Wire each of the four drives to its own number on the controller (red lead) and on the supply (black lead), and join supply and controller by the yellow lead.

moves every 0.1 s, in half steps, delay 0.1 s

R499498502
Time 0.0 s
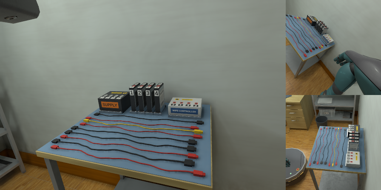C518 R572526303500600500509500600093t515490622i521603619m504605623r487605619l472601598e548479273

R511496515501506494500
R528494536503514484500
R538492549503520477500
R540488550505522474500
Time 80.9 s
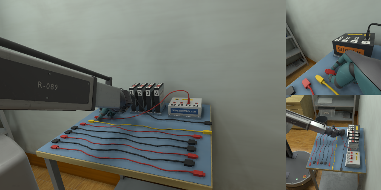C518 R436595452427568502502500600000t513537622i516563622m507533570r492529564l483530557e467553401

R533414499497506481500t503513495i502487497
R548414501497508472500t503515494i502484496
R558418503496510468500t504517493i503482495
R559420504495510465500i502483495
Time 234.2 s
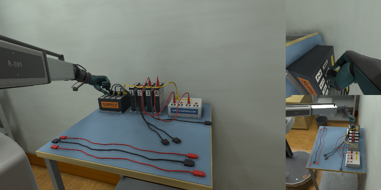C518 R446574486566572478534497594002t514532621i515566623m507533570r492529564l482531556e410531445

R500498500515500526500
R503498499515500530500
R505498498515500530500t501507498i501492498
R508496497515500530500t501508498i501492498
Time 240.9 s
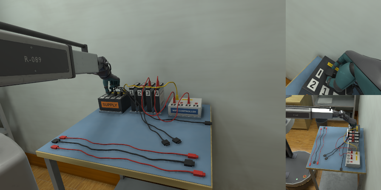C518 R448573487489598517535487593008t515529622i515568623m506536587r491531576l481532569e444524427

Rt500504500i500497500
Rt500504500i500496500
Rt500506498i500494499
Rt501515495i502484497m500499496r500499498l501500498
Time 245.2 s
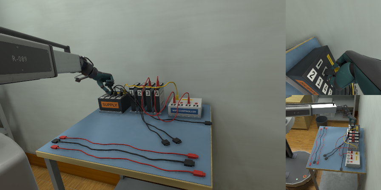C518 R449572485550585481539498592001t515533622i517566623m507532570r492529564l482531557e416525443

R494506504501504492500
R495504502505504504500t506521492
R496504500508502512500
R500504500511502520500
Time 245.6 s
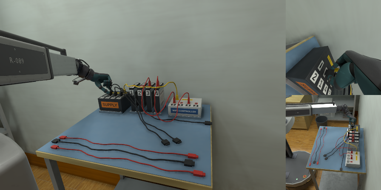C518 R447572485553582481541495591001t515533622i517566623m507532570r492529564l482531557e414526443

R500504500513500525500
R502504501509498519500
R504502500504498511500t501522491i502477493
R504504500502498505500
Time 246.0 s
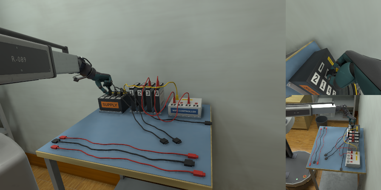C518 R446572485541590488542493591001t517533622i517566623m507532570r492529564l482531557e419523440

hold
hold
hold
hold
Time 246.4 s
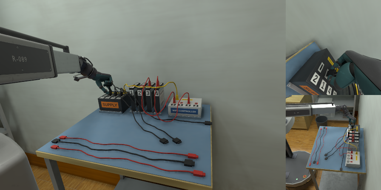C518 R446573485539591489541493591001t513533622i517566623m507532570r492529564l482531557e420523439

hold
hold
hold
hold
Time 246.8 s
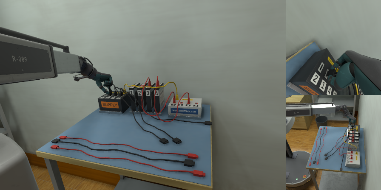C518 R446573485539591489541493591001t513533621i517566623m507532570r492529564l482531557e420523439

hold
hold
hold
hold
hold
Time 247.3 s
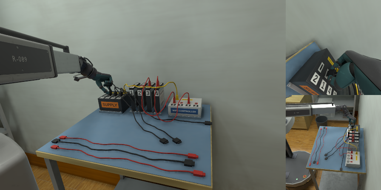C518 R446573485539591489541493591001t513533621i517566623m507532570r492529564l482531557e420523439

hold
hold
hold
hold
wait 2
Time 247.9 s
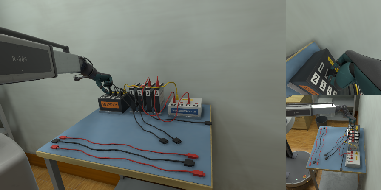C518 R446573485539591489541493591001t513533621i518566623m507532570r492529564l482531557e420523439

hold
hold
hold
hold
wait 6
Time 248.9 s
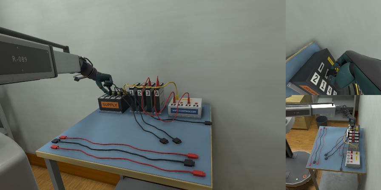C518 R446573485539591489541493591001t513533621i517566623m507532570r492529564l482531557e420523439

hold
hold
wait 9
R504502500495502502500t506526489i503471491
R504502500489504504500t508540477i506456479m500501501l501500502
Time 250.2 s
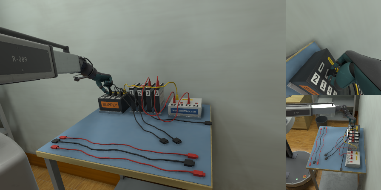C518 R446573485539591489541493591001t513533621i517566623m507532570r492529564l482531557e420523439

R504504500t510546468i511448470l501500501
R504506500500504500500t510548466m501500500
R504510500504506500500i511449469m500500499
R502514501505506498500t512545469
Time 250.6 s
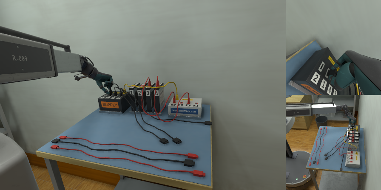C518 R447573485538591484544498590000t511536620i516567623m507533571r492529564l483531557e420523442

R502516501505506498500
R502520501505504498500
R502522501503504499500
R504522502
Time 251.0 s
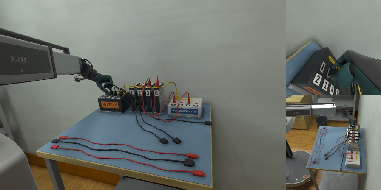C518 R447575485539591487547493588000t507538619i516569623m507533570r492529564l483531557e419525441

hold
R504520500500500500500
hold
hold
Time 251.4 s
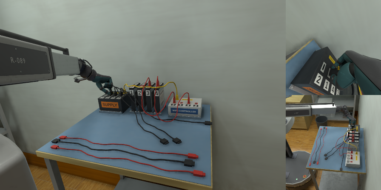C518 R446575485539591486549492587000t506540618i516570623m507533570r492529564l483531557e418526441

hold
R506518502
R506518502499498502500t516539473
R506512502496494505500t514531482i508453479m500500503r500500502l501500502
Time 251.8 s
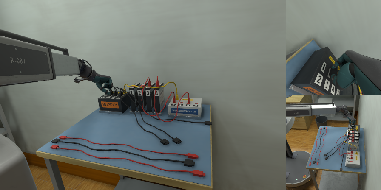C518 R446575485539591486549492587000t506540618i516570623m507533570r492529564l483531557e418526442

R508506501491490505500t511507497i503477495m500501510r499501505l500500505
R506502501491490505500t509487503i500499500m500502510r499501506l500501508
R504500500494492504500t508484503i499504500r499502511l500501507
R503490499498494506500t508485503m500501503r499502510
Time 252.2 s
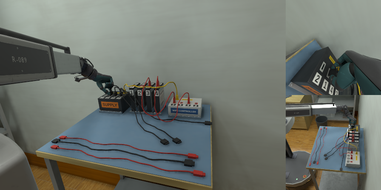C518 R447575485538591484544498590004t512532620i516569623m507534579r492530570l482531563e420524442

R503480499502494510500t502492501i499504500m500501503r500501508
R504474500504492515500t500498500i500501500m500501503l500501506
R507474499507490518500t499501500m500501503r501500500
R507480499507492518500i500499500m499501503r500500499
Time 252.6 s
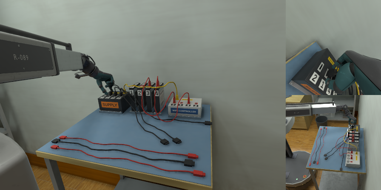C518 R447571485532594487540500592017t516522622i515573623m507535583r491531579l483531567e424520440

R504484500506494516500t499501500
R504490502m500501502
R502496501500498504500m500500502r500500499
hold
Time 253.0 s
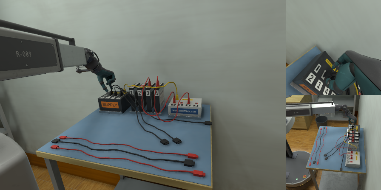C518 R447568485523597492535499594016t515523622i515572623m506536585r491531579l482532571e429516437

Rm500500501
hold
hold
R513508499503500514500
R524516499507500529500
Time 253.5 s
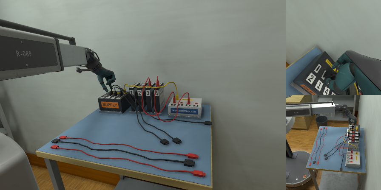C518 R448568485518598493535501594016t515523622i515572623m506536587r491532579l482532571e432516437

R522520499507502534500
R512518498505502528500
R504510500504500517500
hold
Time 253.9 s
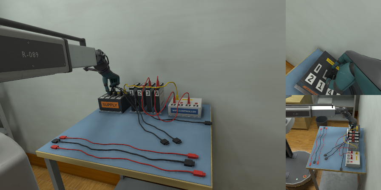C518 R450572485499600497535504594016t515523622i515572623m506536586r491532579l482532571e441517435

hold
hold
Rt500503500i500496500
Rt500505500i500494500
Rt500505500i500494500
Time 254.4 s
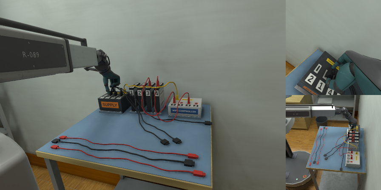C518 R450572485498600497535503594014t515524622i515570623m506536585r491532579l482532571e442518435

Rt500505500i501494499
Rt500504500i500499500
Rt500504500i500501500
Rt500502499i500499500
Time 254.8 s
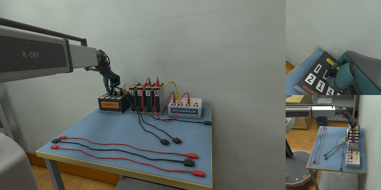C518 R450572485498600497535503594007t515529622i515567623m506536585r491532579l482532571e442518435

Rt501513496i502487498m500500499r500499496l500500498
Rt503522491i504476493m500498496l501499496
Rt503527489i504472491m500498496r500499496l502499496
Ri504473491m500498496r500499496l502499496
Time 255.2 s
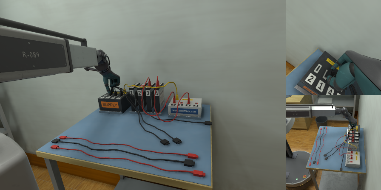C518 R450572485498600497535504594002t515531622i520564623m507534582r492531576l483531567e442518435

Rm500499496r500499496l502500496
Rt503517494m500499496r500499496l501499496
Rt503511498i497495498m500499496r500499496l501499496
R502502501500500496500t502488505i495506502m500501505r500501503l499501504
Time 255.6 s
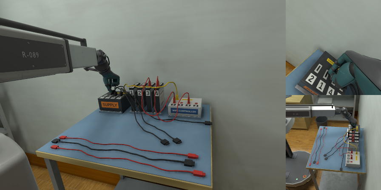C518 R449572485498600497535504594000t513546617i522547618m506535579r492530572l484530563e442518435

R496502500500502485500t503493504i496503501m500501508r499502506l498502509
R491504501499502476500t504500500i499498499m500500505r500501504l499502507
R491502501500502474500t503508498i501494498m500500501r500500499l500501502
R492500499501502478500t502509497i501493497m500499497r500499496l501500498
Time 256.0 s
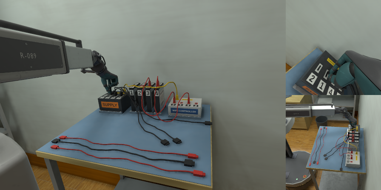C518 R448572485510599497536499593000t514538621i518550619m506535584r491531577l482532569e437519435

R496502498t502507498i501495498l501500498
R500504500499500497500t501508498m500499497r500499497
Rt502509497i501494497r500500497l501500499
Rt501507498i500494498
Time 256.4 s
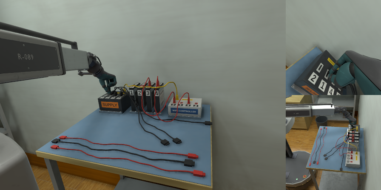C518 R448572485518598497536497593000t514539621i519549619m506535582r492530574l483531566e432520435

R504500502500500500500t502507498r500500498
Ri501494498
R502500501t502508498
Rt502509497i501494497
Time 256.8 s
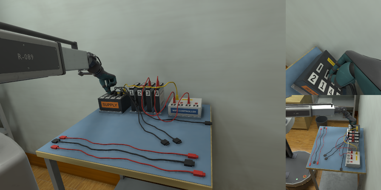C518 R448572485518598497536497593000t514539622i518548619m506535581r492530573l483531565e432520435

R503502499
Rt502509497
hold
hold
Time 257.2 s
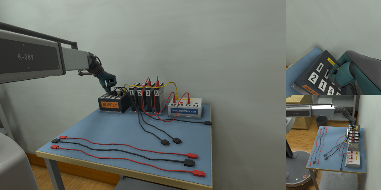C518 R448573485518598497536497593000t514539622i518549619m506535581r492530573l483531565e432520434

R491492505498500499500i501494498
R483482508496500498500t502502499i500501501m500500501r500500501l500500502
R486478507493498495500t501490500i498515503m500501503r500501503l500500504
R491480505492496492500t501482500i498524503r500501504
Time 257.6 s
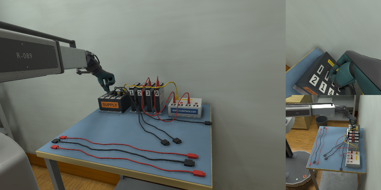C518 R445570486519598495536498593000t514539622i518551620m506535582r492530574l482531566e430518436

R497486503494498493500t500483501i498522503m500501505r499501503l500501503
Rt500489500i499512501r499500502l500501502
R502500501t500496500l500501502
hold
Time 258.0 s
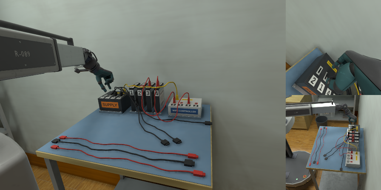C518 R445568486523597492535500594018t515522622i515574623m506536587r491531578l482532569e427516438

hold
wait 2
R506500501496496505500
R509500504492494508500
R513500506490494509500
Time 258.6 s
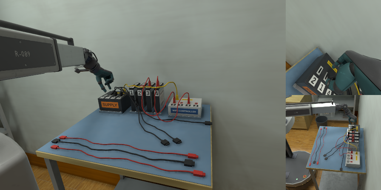C518 R445568486522597491534501594019t515521622i515574623m506536587r491531578l482532570e428515439

R511500505489492511500
R511498505489492511500
R513498506490492509500
R511500505490492509500
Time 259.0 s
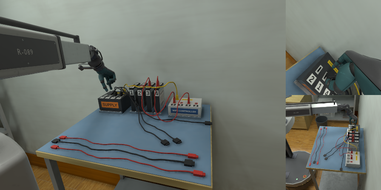C518 R447568487515597483528512595019t515521622i515574623m506536587r491531578l482532570e435513444

R511500505490494509500
R513500506490494509500
R513500506491492511500
R511500505491492511500
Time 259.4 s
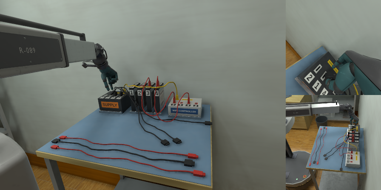C518 R449568488511597477522520595019t515521622i515574623m506536587r491531578l482532570e439511447

R511500505490492509500
R511500505490492509500
R511500505490494509500
R511508500492494508500
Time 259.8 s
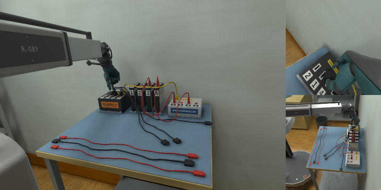C518 R451568489505595469514530594019t515521622i515574623m506536587r491531578l482532570e446510453

R508516497493496506500
R508520492
R506520492
R504512495
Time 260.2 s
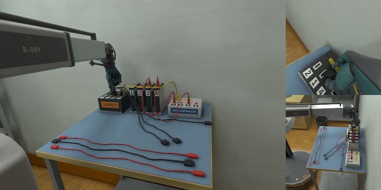C518 R452571488502594465511534593019t515521622i515574623m506536587r491531578l482532570e448512454

R503504499
hold
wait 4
R500498500
hold
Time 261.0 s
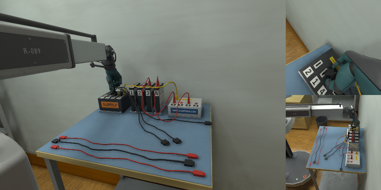C518 R452573488502594466511534593019t515521622i515574623m506536587r491531578l482532570e448514454

R503498499
hold
hold
R502500501495500502500t500503500i500494500
